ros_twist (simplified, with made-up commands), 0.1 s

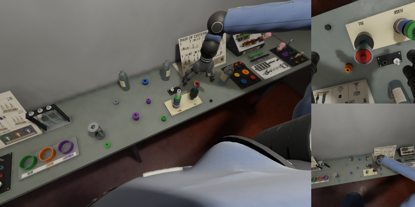R 600 -490 207, 6 -5 -100, 28 96 -3, 150, tips 0 -88 178, 15 85 179, -15 84 179. Base. Head -21 57. Camera 121 -35 892, 51 -19 -84, -36 -93 0

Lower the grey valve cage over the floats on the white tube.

twist: {linear: {x: 0.000, y: 0.000, z: 0.000}, angular: {x: 0.00, y: 0.00, z: 0.00}}
gripper: {position: 0.152}
thumb: {thumb_x: 0.000, thumb_y: 0.000, thumb_z: 0.000}
index: {index_x: 0.000, index_y: 0.000, index_z: 0.000}
middle: {middle_x: 0.000, middle_y: 0.000, middle_z: 0.000}
cmd_vel: {linear: {x: 0.000, y: 0.000}, angular: {z: 0.00}}
head: {pan: 0.00, tilt: 0.00}
